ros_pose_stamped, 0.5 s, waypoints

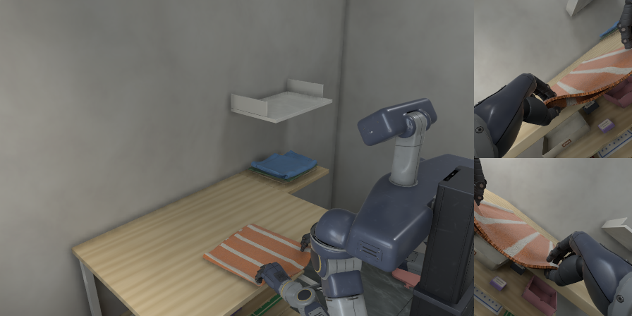R 393 -114 820, 65 16 -74, 72 18 67, 12, tips 15 31 125, 21 57 126, 4 59 125, -12 57 122, -28 58 109. L 390 105 821, 65 -16 -74, -72 18 -67, 2, tips 16 -40 123, 22 -57 125, 4 -56 126, -13 -51 122, -27 -53 109. Base. Camera -323 919 1735, 66 -64 -39, -70 -71 -3
right_pose: {position: {x: 0.3927, y: -0.1142, z: 0.8200}, orientation: {x: 0.572, y: 0.737, z: 0.283, w: 0.221}}
right_gripper: {position: 0.0123}
right_thumb: {thumb_x: 0.0150, thumb_y: 0.0308, thumb_z: 0.1248}
right_index: {index_x: 0.0210, index_y: 0.0571, index_z: 0.1258}
right_middle: {middle_x: 0.0040, middle_y: 0.0592, middle_z: 0.1252}
right_ring: {ring_x: -0.0125, ring_y: 0.0566, ring_z: 0.1221}
right_little: {little_x: -0.0279, little_y: 0.0579, little_z: 0.1093}
left_pose: {position: {x: 0.3899, y: 0.1049, z: 0.8205}, orientation: {x: -0.574, y: 0.736, z: -0.283, w: 0.220}}
left_gripper: {position: 0.0020}
left_thumb: {thumb_x: 0.0159, thumb_y: -0.0396, thumb_z: 0.1232}
left_index: {index_x: 0.0215, index_y: -0.0569, index_z: 0.1254}
left_middle: {middle_x: 0.0041, middle_y: -0.0563, middle_z: 0.1257}
left_ring: {ring_x: -0.0128, ring_y: -0.0508, ring_z: 0.1218}
left_little: {little_x: -0.0274, little_y: -0.0525, little_z: 0.1089}
base: {forward: 0.0000, left: 0.0000, turn_left: 0.000}

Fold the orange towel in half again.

right_pose: {position: {x: 0.3901, y: -0.1155, z: 0.8221}, orientation: {x: 0.572, y: 0.737, z: 0.283, w: 0.221}}
right_gripper: {position: 0.0000}
right_thumb: {thumb_x: 0.0152, thumb_y: 0.0422, thumb_z: 0.1242}
right_index: {index_x: 0.0212, index_y: 0.0463, index_z: 0.1244}
right_middle: {middle_x: 0.0040, middle_y: 0.0499, middle_z: 0.1255}
right_ring: {ring_x: -0.0125, ring_y: 0.0470, ring_z: 0.1212}
right_little: {little_x: -0.0271, little_y: 0.0487, little_z: 0.1094}
left_pose: {position: {x: 0.3896, y: 0.1049, z: 0.8206}, orientation: {x: -0.575, y: 0.736, z: -0.283, w: 0.219}}
left_gripper: {position: 0.0000}
left_thumb: {thumb_x: 0.0167, thumb_y: -0.0548, thumb_z: 0.1169}
left_index: {index_x: 0.0200, index_y: -0.0463, index_z: 0.1213}
left_middle: {middle_x: 0.0044, middle_y: -0.0508, middle_z: 0.1233}
left_ring: {ring_x: -0.0127, ring_y: -0.0510, ring_z: 0.1215}
left_little: {little_x: -0.0273, little_y: -0.0525, little_z: 0.1089}
base: {forward: 0.0000, left: -0.0002, turn_left: 0.000}
